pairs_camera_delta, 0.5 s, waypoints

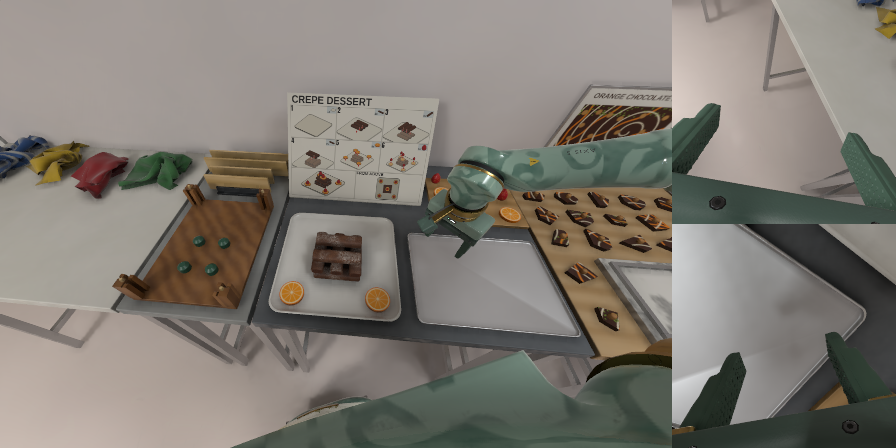R 248 40 550, 10 57 82, -65 -58 49, 68. L -668 160 94, -63 8 77, 57 -62 53, 102. Base. Head -15 50. Camera 547, 0 -64 -77

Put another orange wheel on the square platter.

R: position x=+174 y=-78 z=+66 rotation rx=+1.3 ry=+1.3 rz=-1.2 | L: position x=+0 y=+0 z=+0 rotation rx=-0.1 ry=+0.0 rz=+0.0 | base forward=+0 left=+0 turn_left=+0.0
